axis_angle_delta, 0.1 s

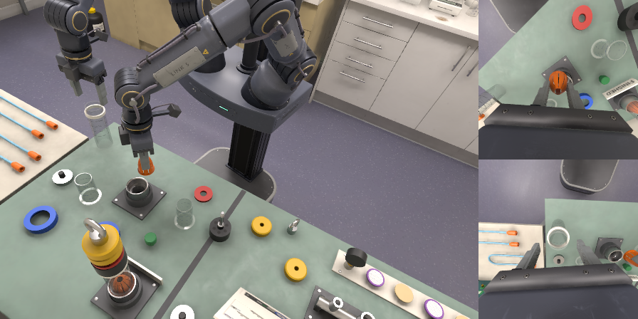R 494 -179 196, 0 0 -100, -29 96 0, 74. L 523 72 147, 0 0 -100, 53 85 -1, 34. Camera 824 531 762, -58 -34 -74, -61 78 12

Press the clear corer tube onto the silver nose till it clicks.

right position: 0.0 0.0 0.0
left position: 3.0 -0.3 -1.0; rotation: 0.56 -0.83 0.01 0.4; gripper: 3.2
